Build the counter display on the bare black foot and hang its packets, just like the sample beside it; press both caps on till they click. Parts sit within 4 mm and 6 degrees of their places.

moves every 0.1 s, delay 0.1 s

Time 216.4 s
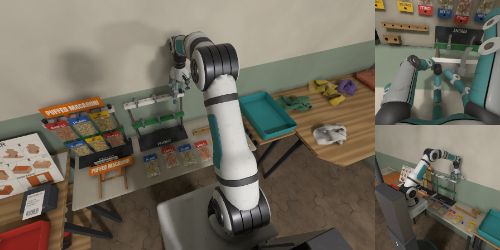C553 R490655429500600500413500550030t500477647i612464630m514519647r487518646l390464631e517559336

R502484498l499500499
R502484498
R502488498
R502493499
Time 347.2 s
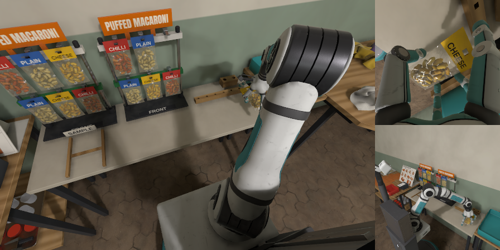C553 R584646407510598520593484533083t500450647i598468640m529540647r471540646l401468640e550540312

R460474499518500497500
R461474498518500499500
R462475499518500500500
R463476499518499500500
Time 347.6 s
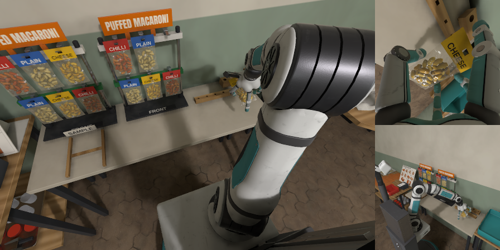C553 R567635407514588545592472527083t500450647i598468640m529540647r471540647l403468641e540532294

R464476499518498502500
R464476499518498503500
R464477500518497504500
R464477500518496506500
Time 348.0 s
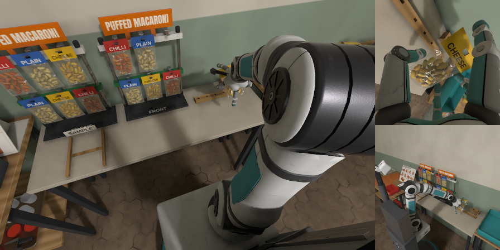C553 R551624408510573568592468521083t500450647i598468640m529540647r471540647l403468641e536529278

R465477500517497507500
R464478500517496507500
R463478500516495508500
R463477500515495509500
